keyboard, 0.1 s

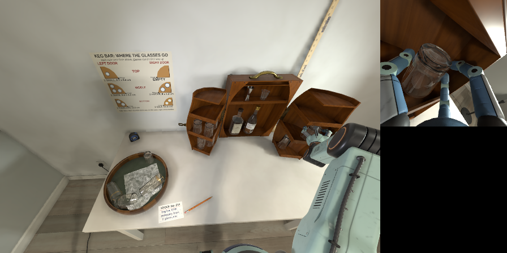R 771 548 535, 67 8 74, 74 -6 -67, 58, tips 0 -70 146, 16 13 148, -16 13 148. Base. Head -3 43. Camera 784, 0 68 73, 100 0 0

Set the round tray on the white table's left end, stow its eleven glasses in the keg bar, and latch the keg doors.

> thumb 0 -2 1 index 0 -1 0 middle 0 -1 0
